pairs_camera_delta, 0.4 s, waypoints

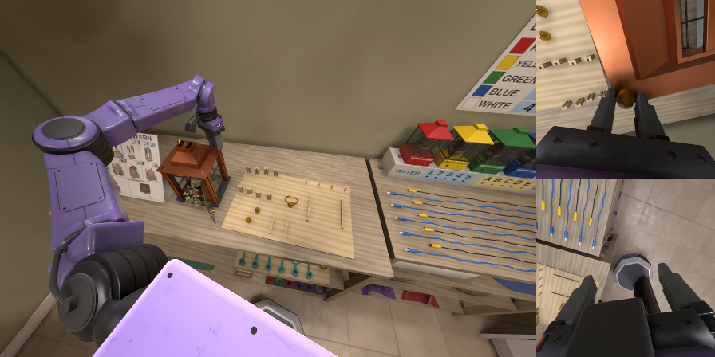R 612 125 278, 0 64 77, 32 72 -61, 94. L -210 -137 721, 0 64 77, -80 -47 39, 30. Base. Head 26 50. Camera 694, 0 -64 -77

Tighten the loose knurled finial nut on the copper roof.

R: position x=+0 y=+0 z=+0 | L: position x=-1 y=+2 z=+2 rotation rx=+0.1 ry=-10.9 rz=-13.6 | base forward=+0 left=+0 turn_left=+0.0
